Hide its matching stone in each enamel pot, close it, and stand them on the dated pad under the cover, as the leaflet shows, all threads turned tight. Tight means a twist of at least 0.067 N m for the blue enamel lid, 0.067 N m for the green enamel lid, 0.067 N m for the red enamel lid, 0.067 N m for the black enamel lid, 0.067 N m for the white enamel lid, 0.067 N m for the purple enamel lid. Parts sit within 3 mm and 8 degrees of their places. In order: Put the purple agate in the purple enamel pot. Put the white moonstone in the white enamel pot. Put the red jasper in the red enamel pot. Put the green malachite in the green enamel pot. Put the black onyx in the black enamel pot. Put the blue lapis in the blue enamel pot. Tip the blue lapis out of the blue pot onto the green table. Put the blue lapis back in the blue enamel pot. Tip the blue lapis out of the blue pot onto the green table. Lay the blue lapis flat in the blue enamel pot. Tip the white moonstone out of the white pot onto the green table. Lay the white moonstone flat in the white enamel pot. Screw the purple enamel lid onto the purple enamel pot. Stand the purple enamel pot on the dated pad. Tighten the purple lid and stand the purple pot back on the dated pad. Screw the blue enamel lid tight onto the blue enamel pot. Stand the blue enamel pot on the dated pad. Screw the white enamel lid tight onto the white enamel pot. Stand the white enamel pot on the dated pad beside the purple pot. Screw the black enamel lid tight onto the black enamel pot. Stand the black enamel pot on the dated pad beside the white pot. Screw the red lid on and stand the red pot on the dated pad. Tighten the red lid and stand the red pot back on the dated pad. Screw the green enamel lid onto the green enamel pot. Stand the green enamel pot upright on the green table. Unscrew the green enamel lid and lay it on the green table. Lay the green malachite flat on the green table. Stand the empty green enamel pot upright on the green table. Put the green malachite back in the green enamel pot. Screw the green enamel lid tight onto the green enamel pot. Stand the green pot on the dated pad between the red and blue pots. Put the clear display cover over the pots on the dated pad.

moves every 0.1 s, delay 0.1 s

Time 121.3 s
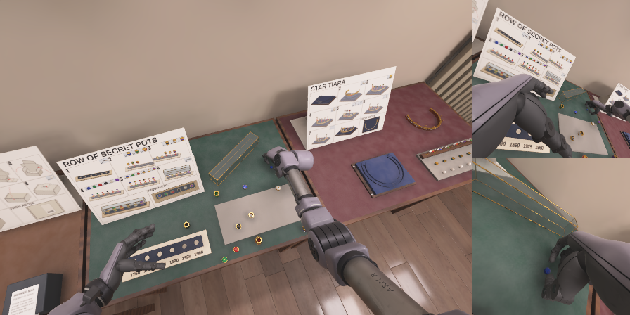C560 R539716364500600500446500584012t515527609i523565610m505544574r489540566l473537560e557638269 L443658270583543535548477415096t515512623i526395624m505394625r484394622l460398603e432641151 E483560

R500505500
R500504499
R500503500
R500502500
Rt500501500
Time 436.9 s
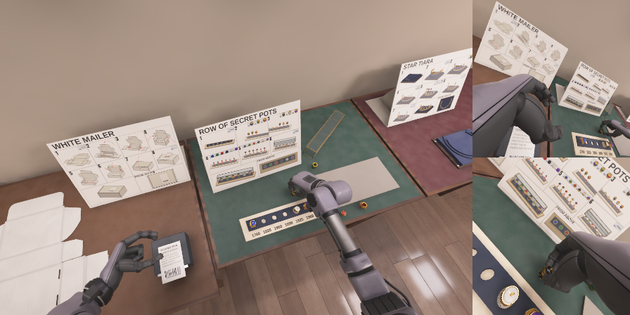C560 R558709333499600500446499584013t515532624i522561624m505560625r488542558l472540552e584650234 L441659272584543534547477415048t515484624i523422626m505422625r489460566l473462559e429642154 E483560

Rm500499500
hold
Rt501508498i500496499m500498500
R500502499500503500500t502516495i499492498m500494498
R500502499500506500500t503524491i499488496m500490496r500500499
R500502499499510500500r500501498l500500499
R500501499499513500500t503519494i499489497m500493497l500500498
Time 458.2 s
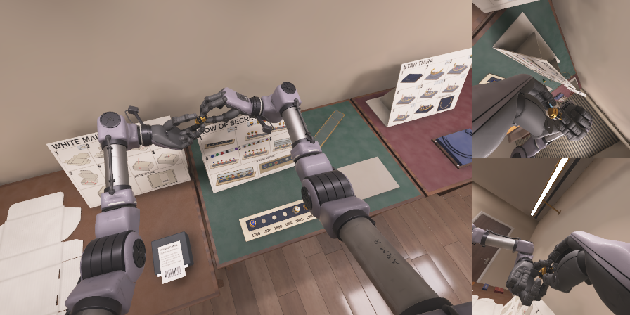C560 R474624359411539475458410510011t515533624i522561625m505559625r488544555l472541551e548615295 L467626357589461525463408488028t515475625i522431625m505431626r489460566l473462559e439615261 E483560

Rt502512497
hold
hold
R499500500499500500500 L501500500t500496500i500503500m500504500
Rt501511497i500493498 L501501500t500494500i500505500m500506500
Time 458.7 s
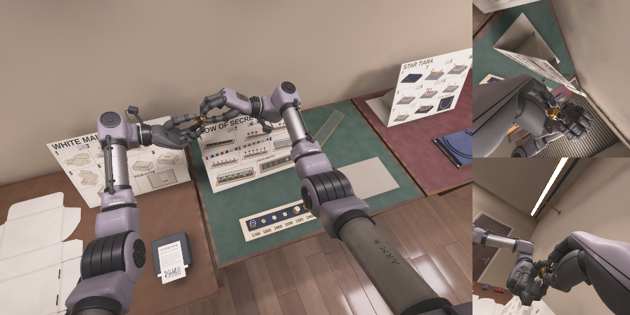C560 R474624359411539475458410510012t515533624i522561625m505559625r488544555l472541551e548614295 L467626357589461525463408487028t515475625i522431625m505431626r489460566l473462559e439615261 E483560

R499500500498500500500 Lm500506500
R499500500498500500500t502510497i500494498m500498499 L500501500501499501500t501497499i500501500m500502499
R499500500498501499500 L500500500502499501500t501489497i500504499m500504498r500500498l500500499
R500500500498501499500t502509497 L501501500502499500500t502483494i499507497m500507496r500500497l500500497
R500500500 L501500500502499500500t501485496i500506498m500506498r500500497
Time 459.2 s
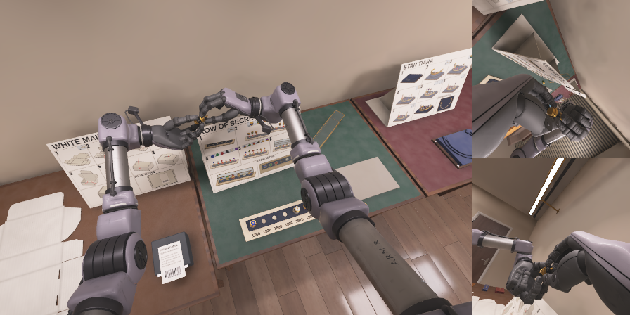C560 R474624359411539475457411514012t515533624i522561625m505559625r488544555l472541551e548615295 L467626357589462525464408485015t515468624i522437625m505438624r489460565l473462559e439616260 E483560

R500499500498501500500t501511497 Li499507498m500506498r500500497l500500498
Rt502514496i499492498m500496499 L500500500501499501500t501484495i499508498m500507498r500500497l500500498
R500500500498501500500t502517495i499491497m500495498 L499500500502499501500r500500497l500500498
R500499500495502499500 L500500500504498501500t501486496i500506499m500505498r500500497l500500498
R500500500491505498500t503514496i499492497m500496498 L500500500507497502500t501489497i500505499m500504498r500499497l500499498
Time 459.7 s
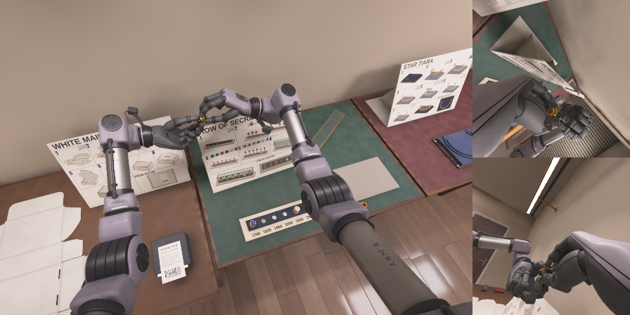C560 R474624359411539474457412517011t514533624i522561625m505559625r488544555l472541551e548617294 L467626357589462525465408482014t515467624i522437625m505439625r489460560l473462555e440617259 E483560

R500500499486507496500t503511497i500493498m500497499 L500500499510495503500t501491498i500504499m500503499r500499497l500499498
R500500499483508495500t503510497i500494498m500498499 L500500499513494503500t501493498i500503499m500502499l500499498
R499500500480509495500 L500500500515493504500t501495498i500502499m500501499r500499499
R499501500478511494500t502509497i500495498m500498499 L500500500517492504500t500497499i500501500r500499500l500499499
R500500499475513494500t502511497i500494498 L500500499519491505500r500500501l500499501
